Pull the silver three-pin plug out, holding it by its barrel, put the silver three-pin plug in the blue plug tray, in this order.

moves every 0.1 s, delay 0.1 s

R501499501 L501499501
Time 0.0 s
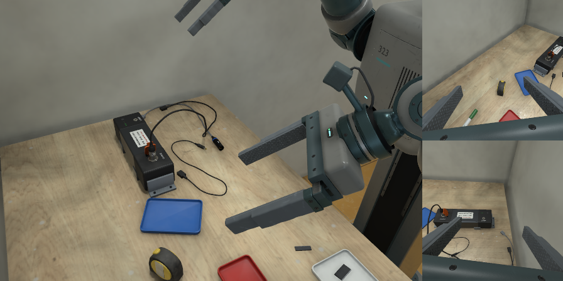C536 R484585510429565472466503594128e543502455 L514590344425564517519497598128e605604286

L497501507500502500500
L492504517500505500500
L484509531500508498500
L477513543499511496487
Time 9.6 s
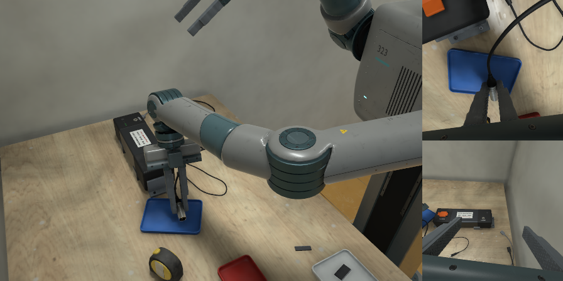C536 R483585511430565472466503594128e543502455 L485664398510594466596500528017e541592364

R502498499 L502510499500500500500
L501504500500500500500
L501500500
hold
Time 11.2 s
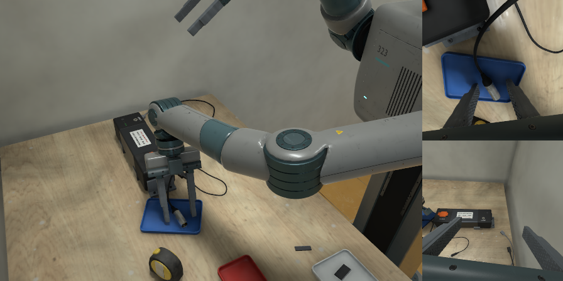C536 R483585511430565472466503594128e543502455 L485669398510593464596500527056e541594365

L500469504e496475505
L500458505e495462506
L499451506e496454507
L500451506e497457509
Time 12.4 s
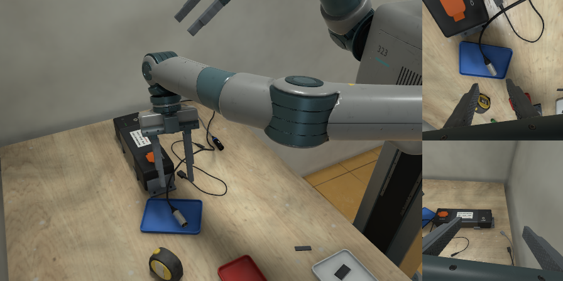C536 R483585511430565472466503594128e543502455 L484642402510593464596500527056e540570368

hold
hold
hold
hold
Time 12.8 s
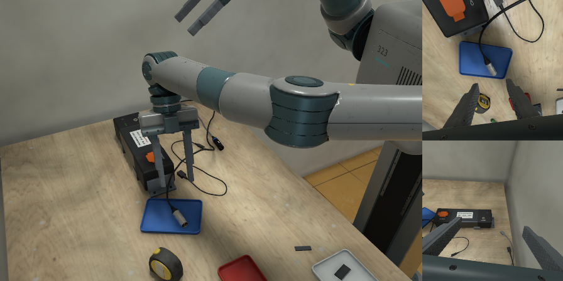C536 R483585511430565472466503594128e543502455 L484642402510593464596500527056e540570368

hold
hold
hold
hold
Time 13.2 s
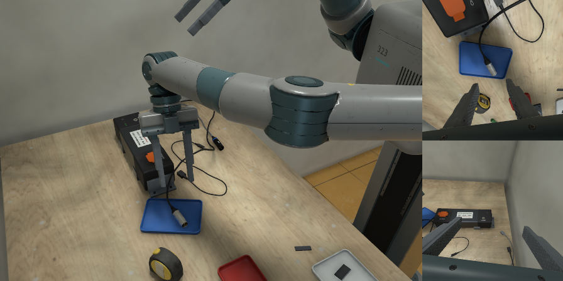C536 R483585511430565472466503594128e543502455 L484642402510593464596500527056e540570368

done
